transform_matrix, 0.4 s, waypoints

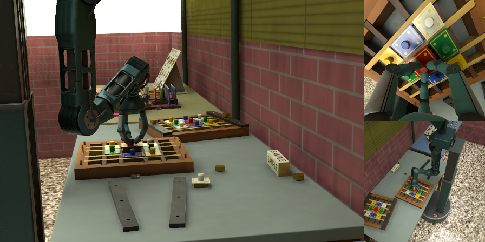R 213 223 72, 1 1 -100, 32 -95 -1, 13, tips 0 -16 151, 13 7 150, -13 7 150. Base. Camera 104 -1409 438, 16 97 -19, 98 -17 -3
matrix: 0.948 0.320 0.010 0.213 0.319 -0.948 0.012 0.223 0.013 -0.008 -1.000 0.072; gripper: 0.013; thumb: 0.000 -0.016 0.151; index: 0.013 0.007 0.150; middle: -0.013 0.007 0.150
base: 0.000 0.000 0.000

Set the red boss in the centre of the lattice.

matrix: 0.945 0.327 0.014 0.213 0.327 -0.945 0.014 0.222 0.018 -0.009 -1.000 0.063; gripper: 0.000; thumb: 0.000 -0.009 0.148; index: 0.004 0.003 0.146; middle: -0.005 0.003 0.146
